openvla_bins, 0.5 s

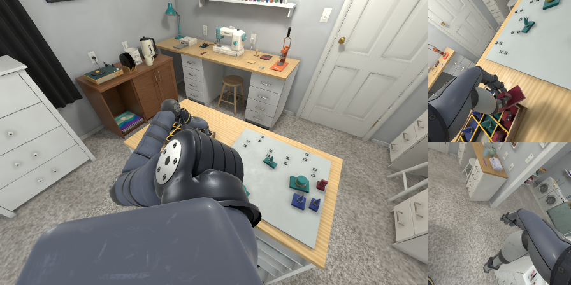R 459 250 104, 0 69 72, 98 -13 13, 96, tips 15 -12 123, 21 106 124, 4 106 125, -13 107 122, -28 104 102. L -61 -14 798, 0 69 72, -90 32 -30, 8, tips 15 -35 124, 24 -57 125, 6 -58 125, -10 -42 56, -22 -42 51. Base. Head 79 46. Camera 1541, 0 -69 -72

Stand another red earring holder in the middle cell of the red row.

128 128 128 128 128 128 255 128 128 128 128 128 128 128 128 128 128 128 128 128 128 128 41 94 162 128 63 59 0 128 128 128 128 128 128 128 128 128 128 128 128 128 128 128 128 128 128 128 128
